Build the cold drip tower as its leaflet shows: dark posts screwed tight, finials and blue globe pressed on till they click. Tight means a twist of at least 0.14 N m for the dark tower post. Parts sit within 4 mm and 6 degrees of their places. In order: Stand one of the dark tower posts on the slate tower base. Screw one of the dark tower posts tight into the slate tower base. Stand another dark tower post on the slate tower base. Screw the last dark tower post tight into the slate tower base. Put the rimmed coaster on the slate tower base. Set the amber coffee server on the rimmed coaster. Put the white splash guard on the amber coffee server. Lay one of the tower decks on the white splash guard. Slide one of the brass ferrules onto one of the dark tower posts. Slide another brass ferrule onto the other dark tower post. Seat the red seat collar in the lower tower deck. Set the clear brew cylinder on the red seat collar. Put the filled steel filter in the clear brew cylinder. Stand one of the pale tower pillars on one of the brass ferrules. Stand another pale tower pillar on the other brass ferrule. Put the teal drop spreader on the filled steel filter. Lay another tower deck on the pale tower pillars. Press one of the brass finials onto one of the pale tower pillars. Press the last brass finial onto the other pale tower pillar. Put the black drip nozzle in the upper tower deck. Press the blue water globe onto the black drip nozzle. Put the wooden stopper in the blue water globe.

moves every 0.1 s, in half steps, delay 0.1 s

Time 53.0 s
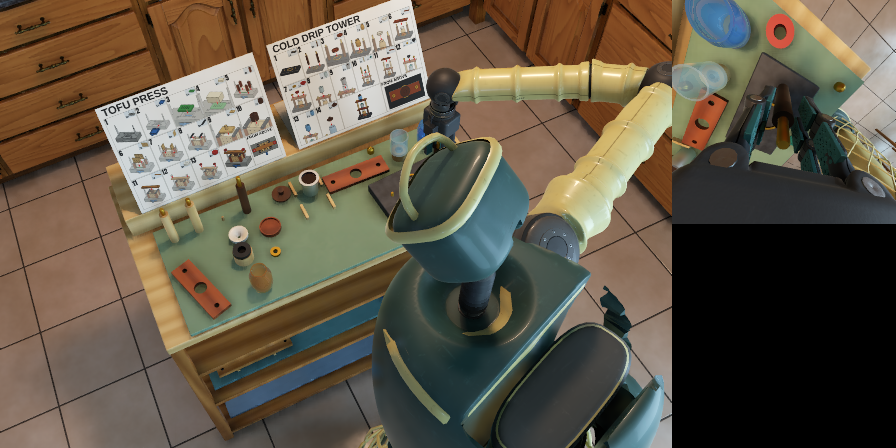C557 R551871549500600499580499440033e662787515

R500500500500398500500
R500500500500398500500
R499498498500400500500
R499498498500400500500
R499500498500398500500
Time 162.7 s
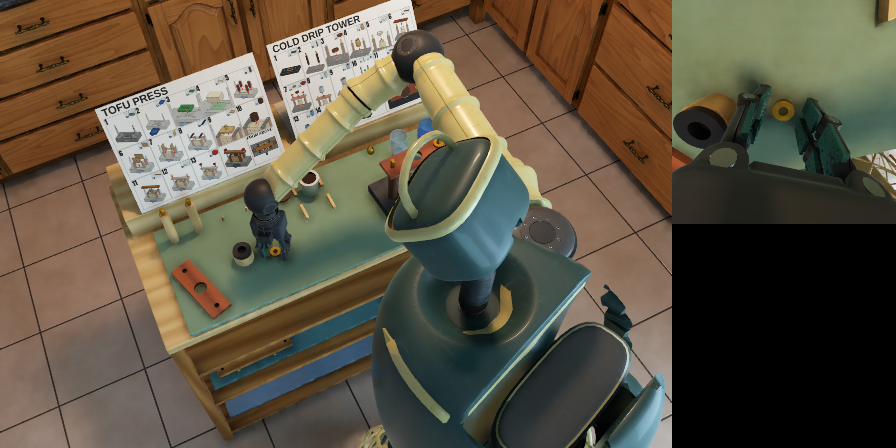C557 R440900495500600500598500482044e533780540

R499502498
hold
R500500500500500500474
hold
hold
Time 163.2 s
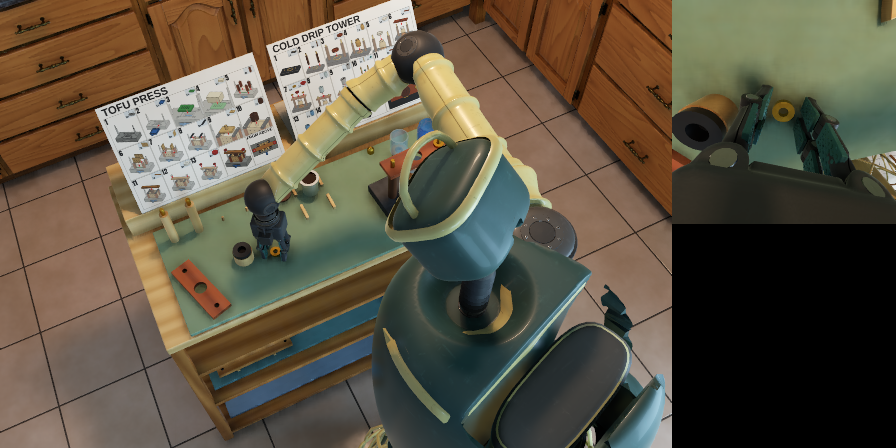C557 R440901495500600500598500482024e532780540

hold
hold
R500498500500500500492
hold
hold
hold
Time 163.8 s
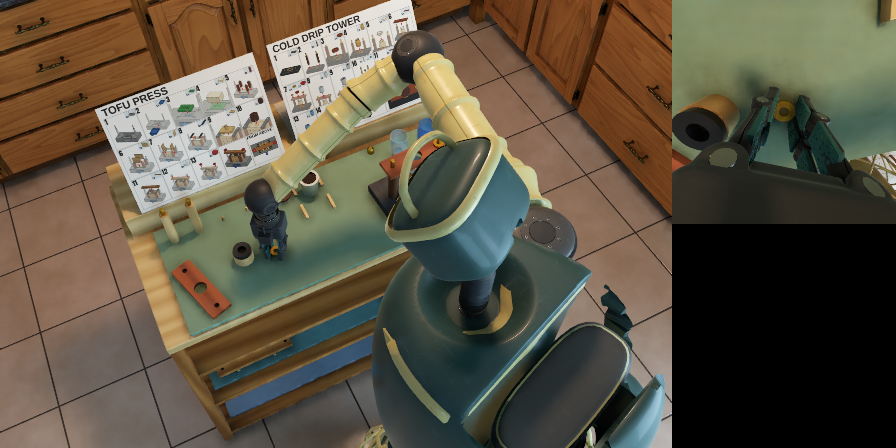C557 R440901495500600500598500482023e533780540

R502484499
R504466499
R512444504
R523430511
R536432517
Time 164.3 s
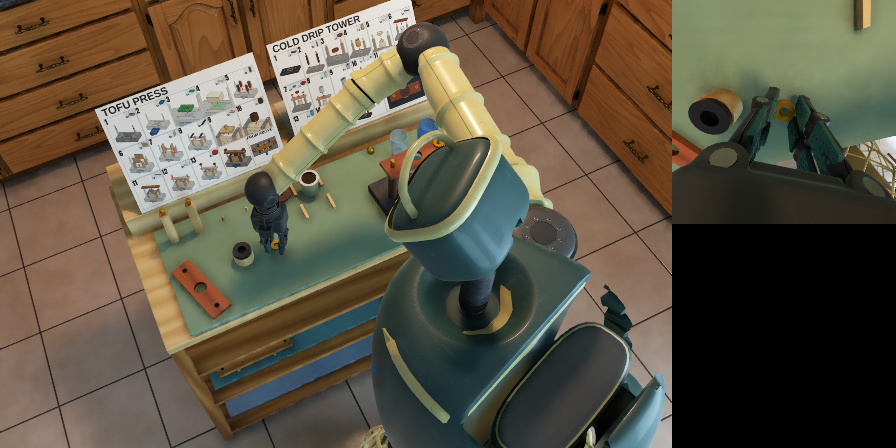C557 R443889497499600500598501482023e538772541

R546442522
R554448527
R564450530e586476514
R573452533
R577452538
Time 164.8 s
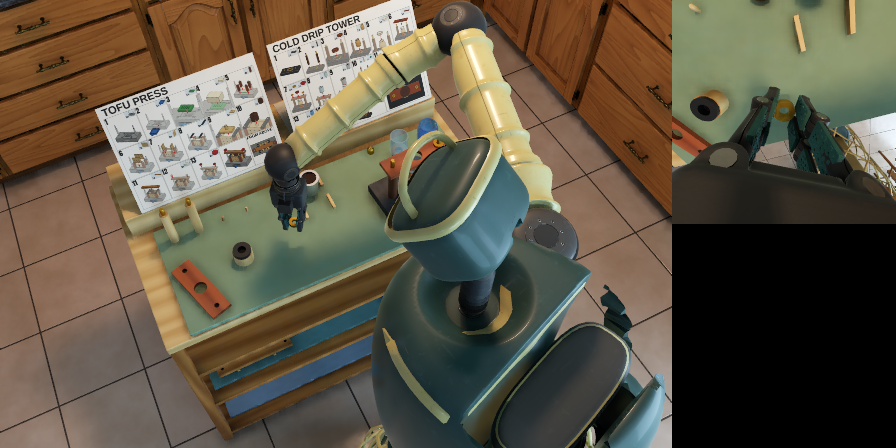C557 R459874504499600500598501482023e560764545

R580452539499502498500
R582452539
R582452539
R580452539
R580452539e608498487
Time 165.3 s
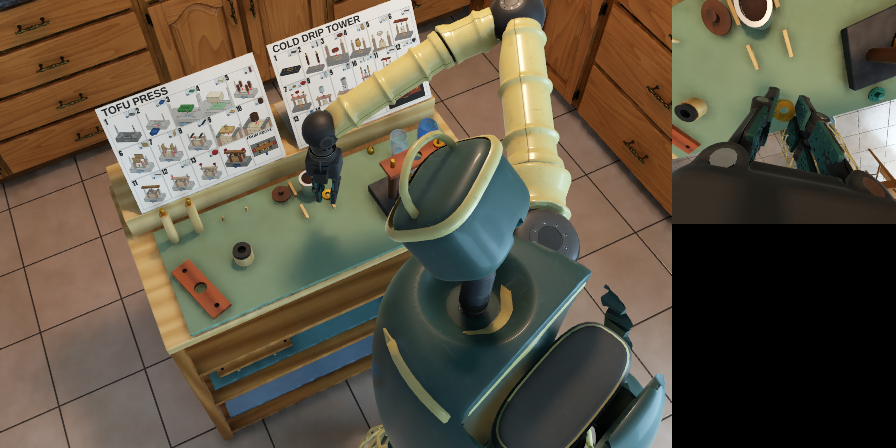C557 R482861516499600500598501481023e590758544

R579452537
R581452537
R579450537
R575450537501502497500
R572454536
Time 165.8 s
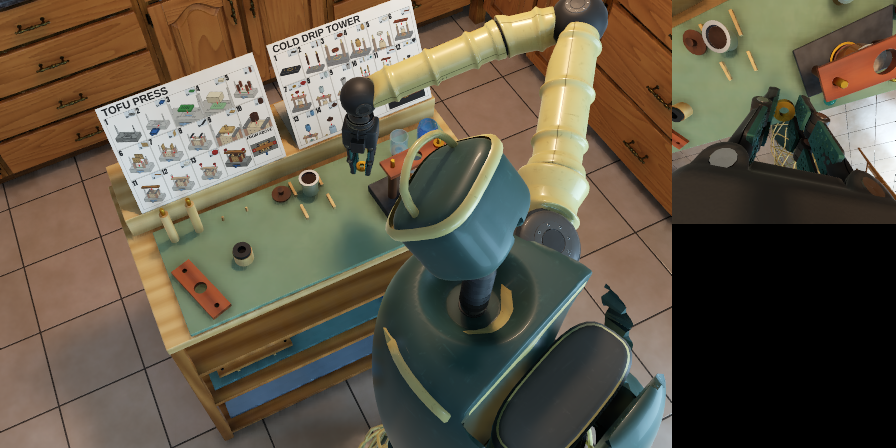C557 R504847526499600500598501480023e620760538

R564470530
R554486525
R540502522
R531512516
R520508510
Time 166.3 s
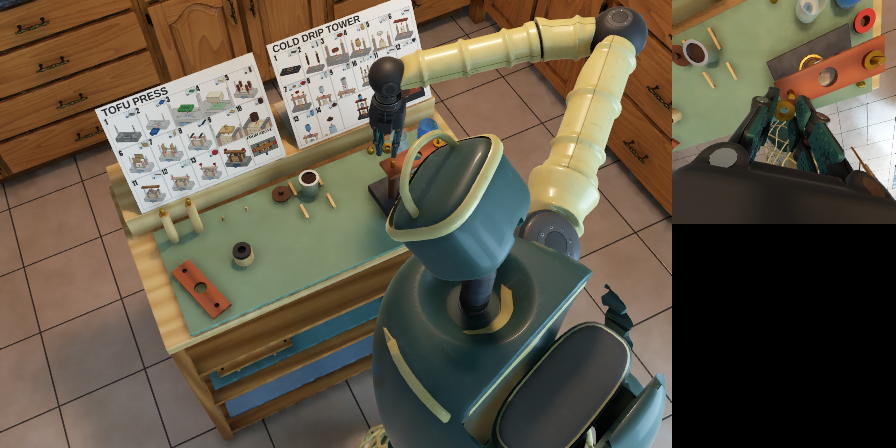C557 R517844533500600500598500480023e634764532

R513500506
R507502502
R502506499
R500504500
hold
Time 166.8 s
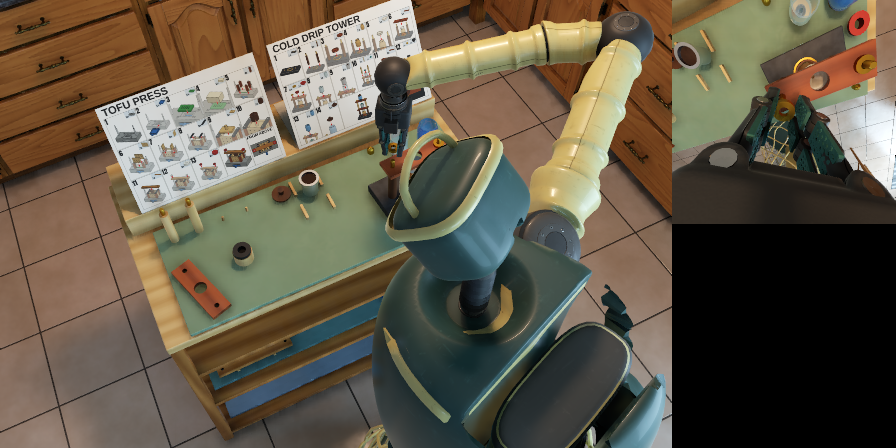C557 R520846534500600500598499480023e637767531

hold
hold
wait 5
R499510496501500502500
R497522492
R497530491e497512503
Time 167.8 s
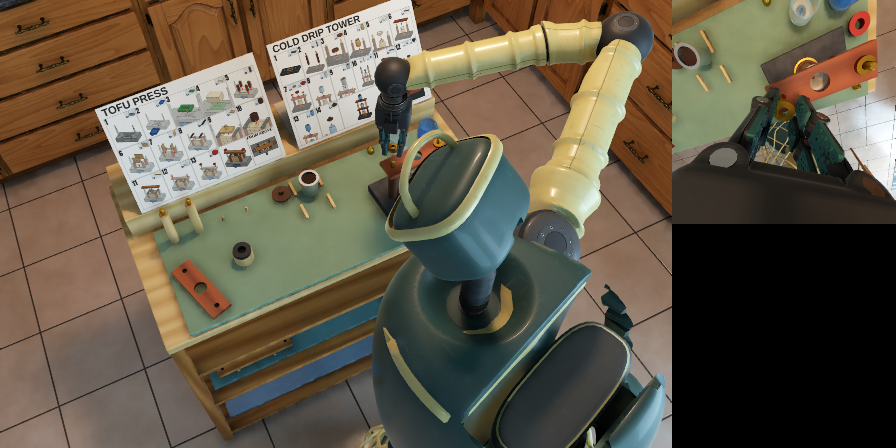C557 R519847534500600500598500480023e637767531

R497534492501500502500
R498528494
R499516498
R499512498
R499510498
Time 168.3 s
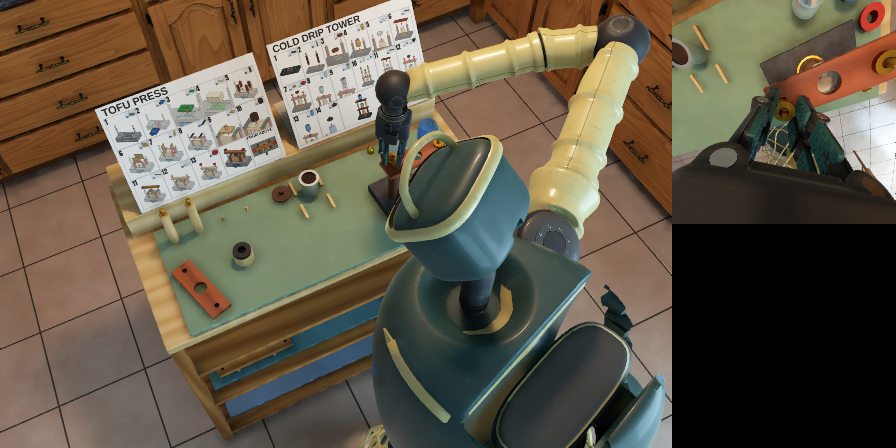C557 R519855533499600500598501480023e636769532

R499510498
R500510500
hold
R499500498
hold
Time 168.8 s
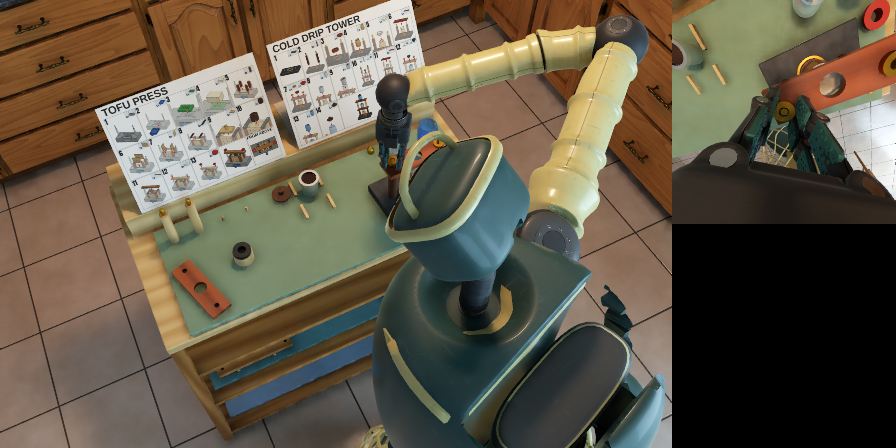C557 R519857533499600500598501480023e636770532

hold
R499508498
R499518498
R500518500
R498514501
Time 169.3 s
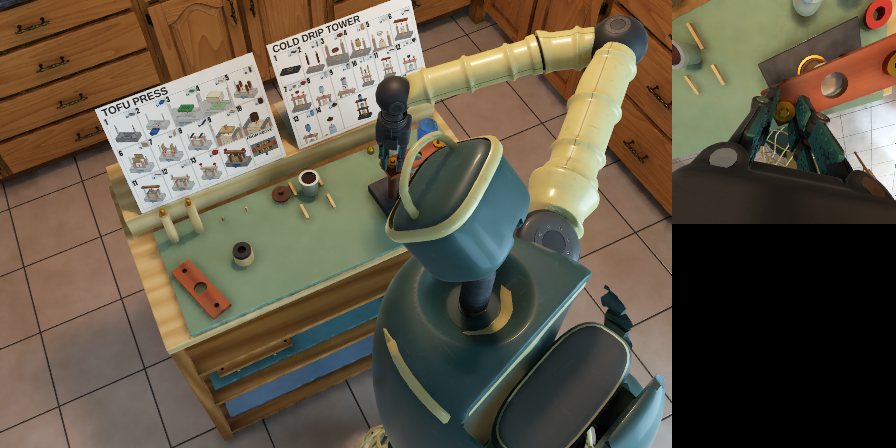C557 R519860533499600500598501480023e635770532

R499508498
R499504498
R499502498
hold
hold
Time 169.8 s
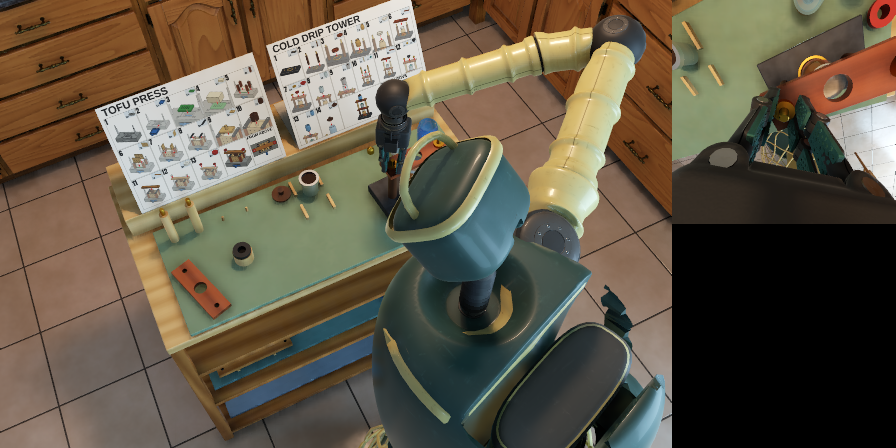C557 R519861533499600500598501480023e635770533

hold
R499502498500500500513
hold
hold
hold
R500492500
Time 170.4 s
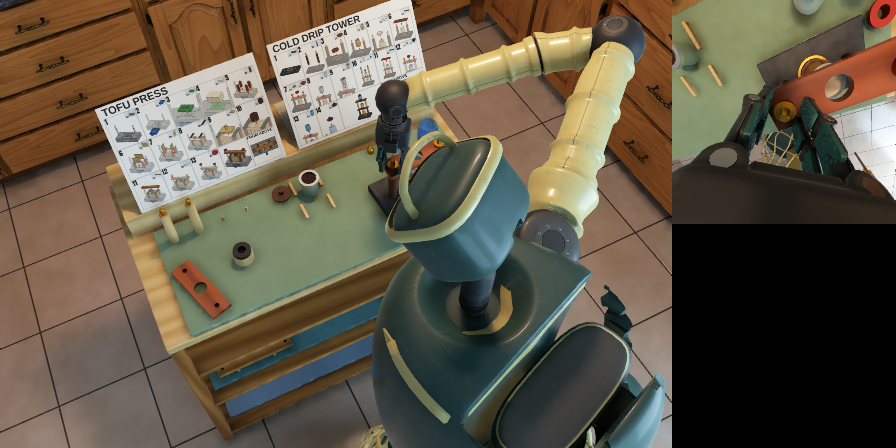C557 R519861533499600501598501480036e635770533

R501478502
R508464506500506500504
R520456514500518500500
R529462521500526500506
R532476525500530500500
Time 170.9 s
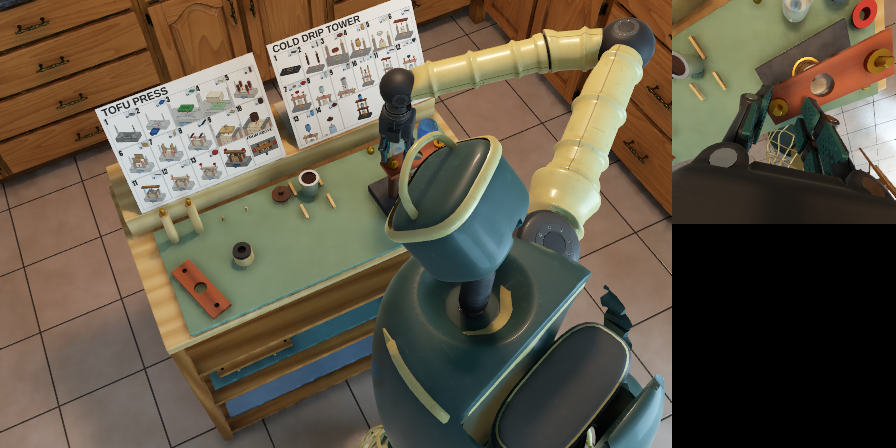C557 R523853536499600501595502469044e641771529

R539488533499534498506
R550494539499536498500
R553498542499536498504
R550500537499534498500
R538500529500534500500
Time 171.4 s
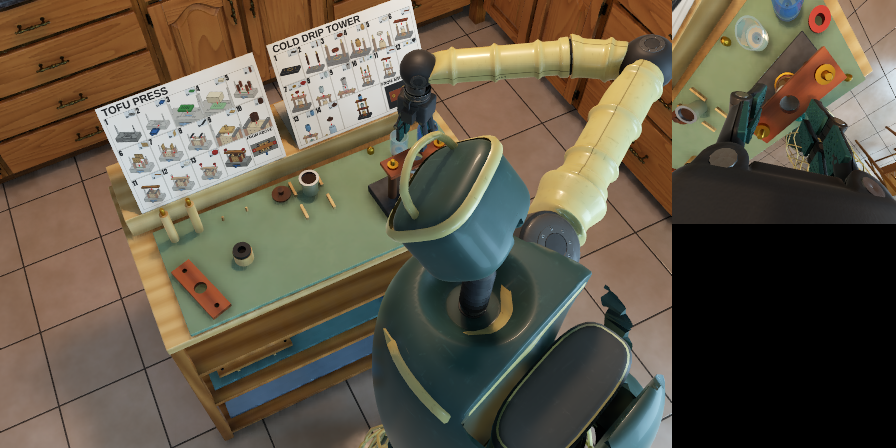C557 R535851546499600500581500441054e651776524

R527500522500536500500
R532498525501536497508
R544500535501534497500
R556502544500534500504
R559504545500534500500
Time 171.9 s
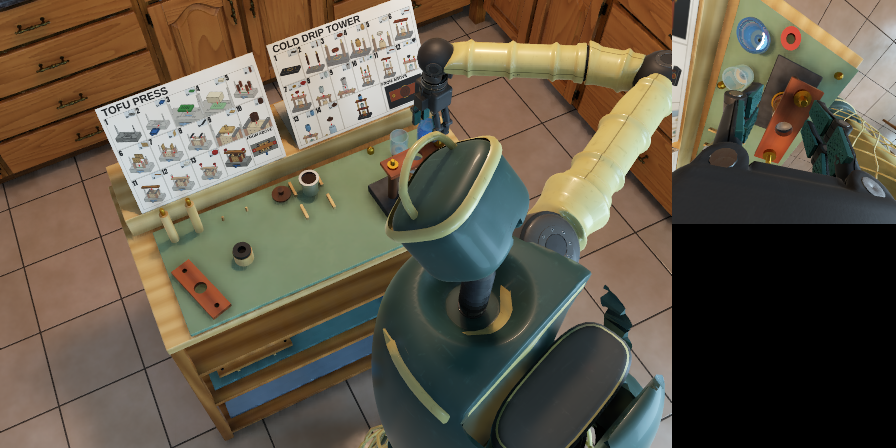C557 R548851556499600500554500416066e661784516

R553506542499534498500
R543508536501534497500
R535518528501534497500
R530534523502534499500
R529556521502530499500
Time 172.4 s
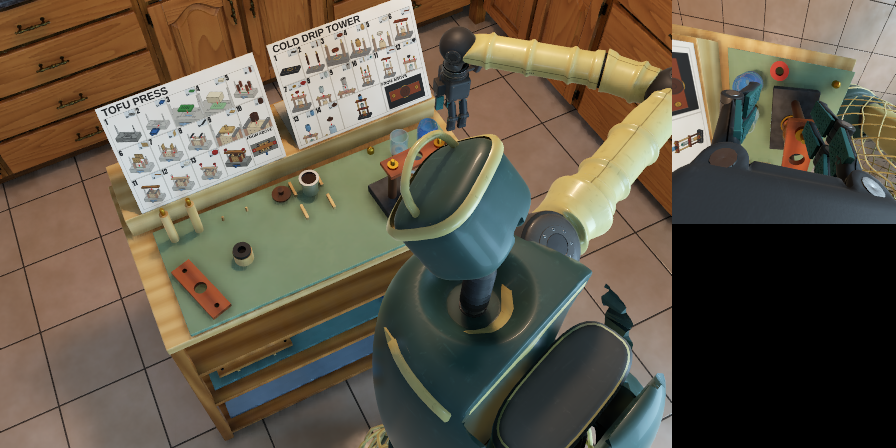C557 R560857566500600500523500403066e667789511

R526576520500522500500
R521592518500516500500
R517594513502512499500
R511584507502508499500
R505566502
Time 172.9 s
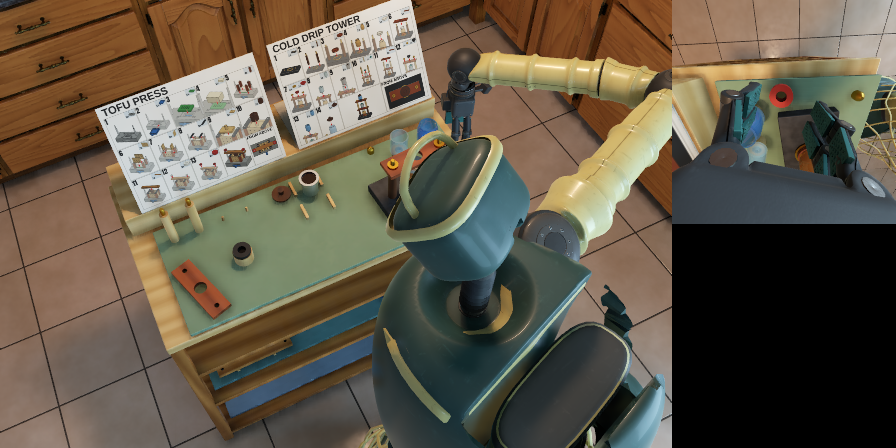C557 R566881571500600499508499400066e665789512

R499544498
R497526499
R499514496
R497506497
R497502497
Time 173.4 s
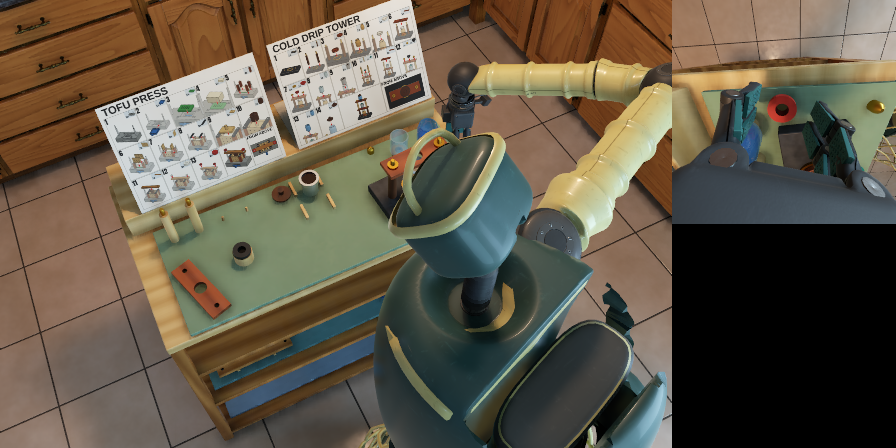C557 R566888571500600500508500400066e663788514

hold
hold
hold
hold
R499512498
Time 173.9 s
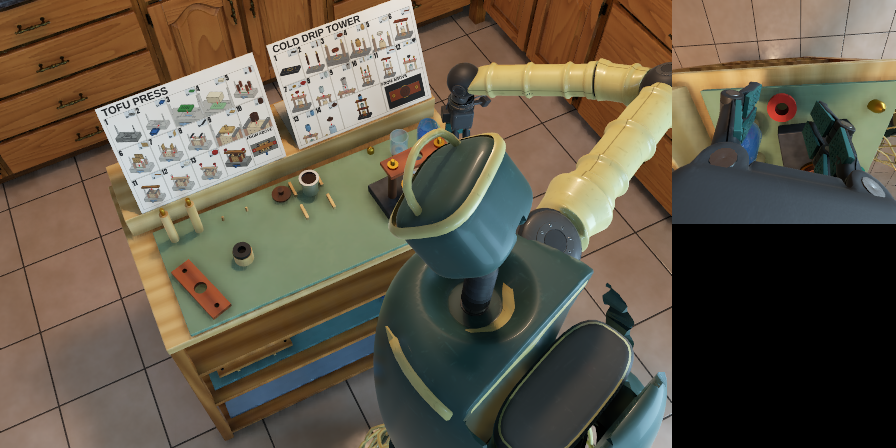C557 R566888571500600500508500400066e663788514

R499526496
R499534496
R499534498
R502528499
R502518499
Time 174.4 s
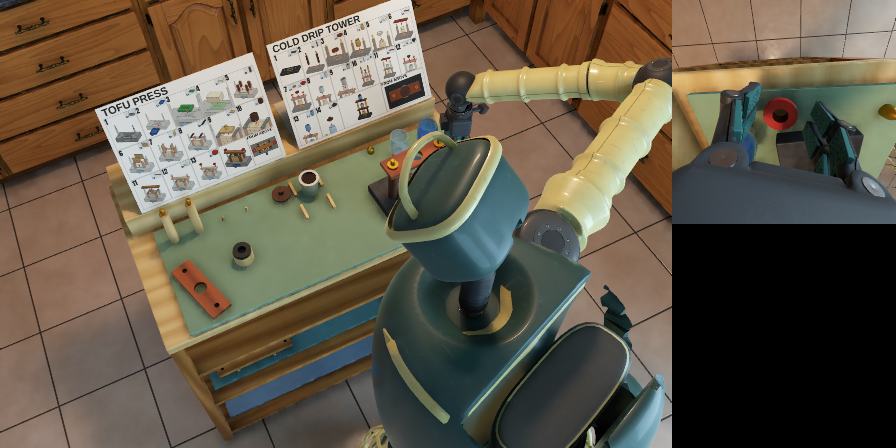C557 R566897570500600500508500400066e660786517

R500508500
R497502499
R497500497
hold
hold
